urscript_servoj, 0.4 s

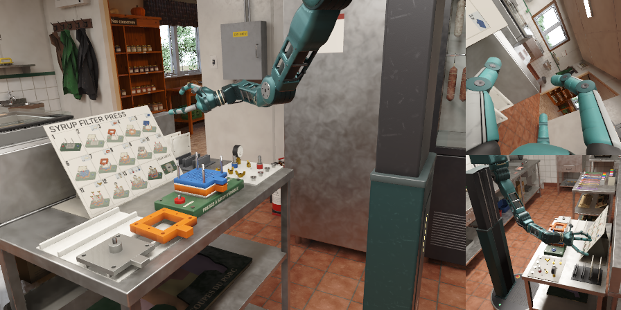R joints 32 36 58 70 -72 -14, 726 -192 268, 100 3 1, 2 -87 50, 111, tips 0 -84 153, 20 12 152, -73 42 152. Torso joints 831. Base. Camera -231 902 435, 53 -80 -27, -84 -54 -4
servoj([0.5580, 0.6217, 1.0083, 1.2157, -1.2533, -0.2472])
rq_move(63)
set_thumb([0.000, -0.084, 0.153])
set_index([0.020, 0.012, 0.152])
set_middle([-0.073, 0.042, 0.152])
set_torso([0.831])
set_base([0.000, 0.000, 0.0000])

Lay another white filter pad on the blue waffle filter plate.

servoj([0.5581, 0.6221, 1.0210, 1.2117, -1.2580, -0.2342])
set_thumb([0.000, -0.084, 0.152])
set_torso([0.808])
